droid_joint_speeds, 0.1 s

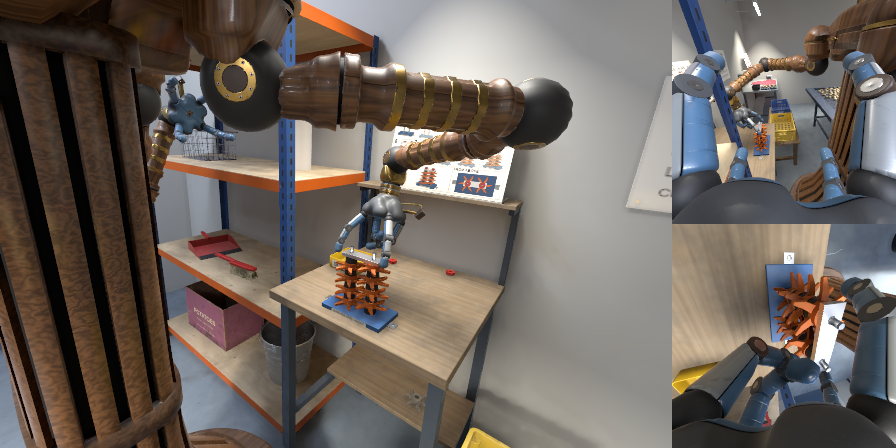R joints 49 89 -106 114 98 -83 -73, 526 -203 162, -29 1 -96, -68 70 21, 67, tips 0 21 150, 107 0 179, 0 107 179, 28 0 107. L joints 89 30 -38 134 151 -97 106, 300 303 550, -6 -100 4, -74 7 67, 195, tips 0 110 179, 110 0 179, 0 -110 179, -110 0 179. Torso joints 402. Base. Camera -200 -653 495, 74 61 -28, 65 -76 4

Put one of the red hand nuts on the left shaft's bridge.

[0.01, 0.03, 0.08, -0.05, 0.08, -0.04, 0.06, 0.74, 0.000, 0.000, 0.000, 0.000, 0.000, 0.000, 0.000, 0.000, 0.000, 0.000, 0.000, 0.000, 0.00, 0.00, 0.00, 0.00, 0.00, 0.00, 0.00, 0.00, 0.000, 0.000, 0.000, 0.000, 0.000, 0.000, 0.000, 0.000, 0.000, 0.000, 0.000, 0.000, 0.001, 0.000, 0.000, 0.00]
